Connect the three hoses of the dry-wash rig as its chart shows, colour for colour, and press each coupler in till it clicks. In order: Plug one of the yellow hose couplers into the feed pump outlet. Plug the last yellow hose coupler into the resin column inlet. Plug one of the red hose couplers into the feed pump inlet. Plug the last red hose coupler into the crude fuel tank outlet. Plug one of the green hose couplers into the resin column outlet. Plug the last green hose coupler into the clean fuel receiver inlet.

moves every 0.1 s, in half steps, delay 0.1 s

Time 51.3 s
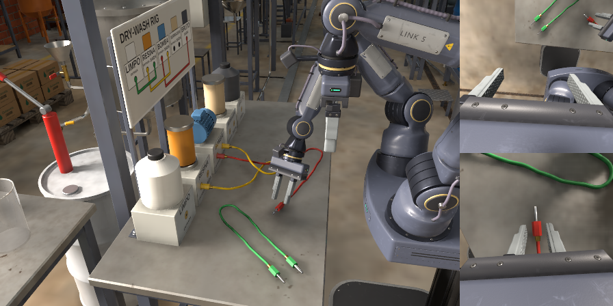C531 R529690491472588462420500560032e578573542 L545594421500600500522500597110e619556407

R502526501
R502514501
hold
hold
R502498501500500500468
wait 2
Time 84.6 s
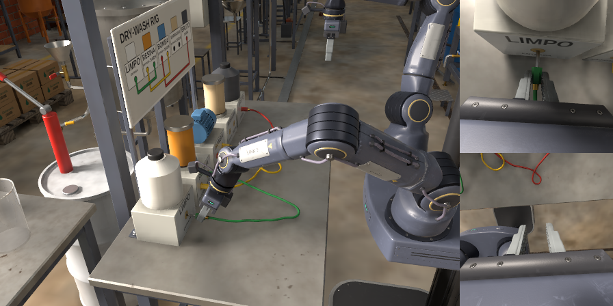C531 R578605576497600500523500597032e656559564 L469682468454588512525500597016e544589416

L473498509
L471498508
L471498508
L468498510
R500500500
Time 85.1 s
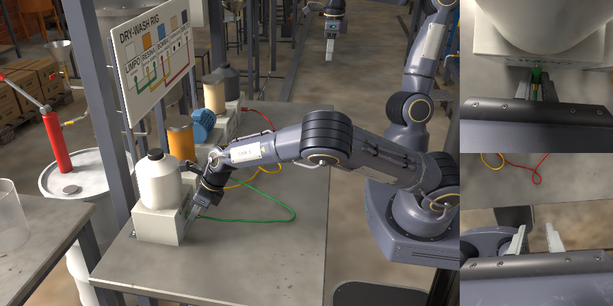C531 R578604576497600500523500597032e656559564 L463682470455589511525500597016e541593418

L484498504
hold
hold
L493498502501500504515
L498498501501500504516
L499498502
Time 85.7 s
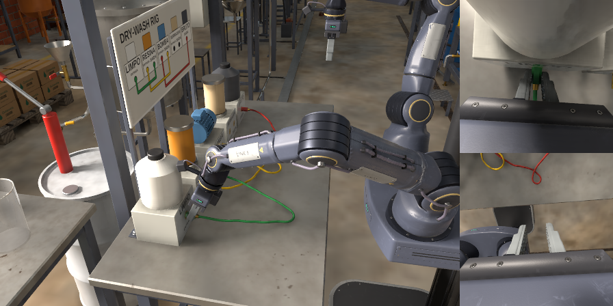C531 R579605576497600500523500597032e656559564 L463682470456589511524500597016e541593418

hold
hold
hold
hold
L503494497
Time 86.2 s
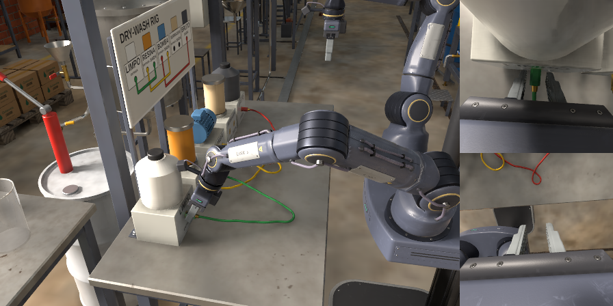C531 R578605576498600500523500597032e656559564 L463682470454588511525500597032e541593418

L507484496e505496489
L516472494
L534458491
L551448488502500501540
L570446483500500500540
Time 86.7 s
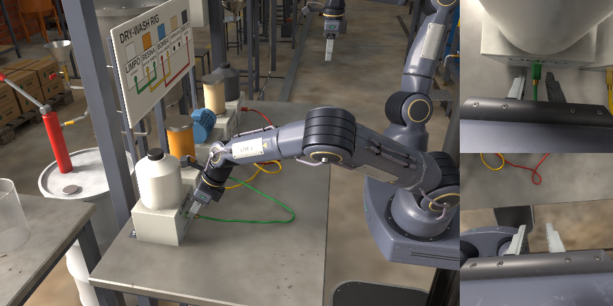C531 R578605576498600500523500597032e656559564 L467676469454588511525500597032e547586414

L579450479500500500540
L579456479500500500540
L572462481501500498532
L556470485
L538478490
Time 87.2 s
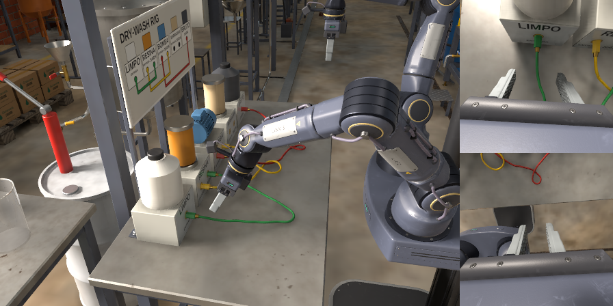C531 R578605576498600500523500597032e656559564 L486664464454588512525500597078e563572409

L520488495
hold
L502500499
Le497506495
hold
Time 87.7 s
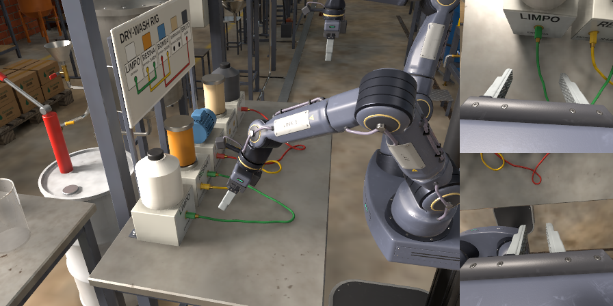C531 R578605576498600500523500597032e656559564 L490662463454588512525500597080e565571408

hold
hold
hold
hold
hold
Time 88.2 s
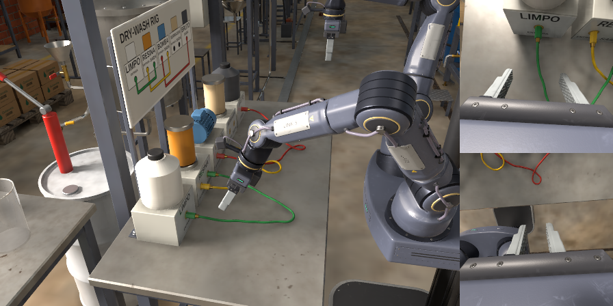C531 R578605576497600500523500597032e656559564 L490662463454588512525500597080e565571408

hold
hold
hold
hold
hold
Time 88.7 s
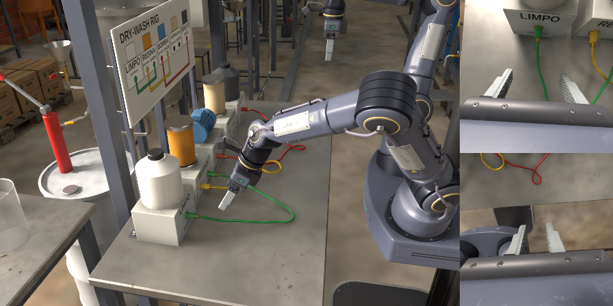C531 R578605576498600500523500597032e656559564 L490662463455588512525500597080e565571408

done
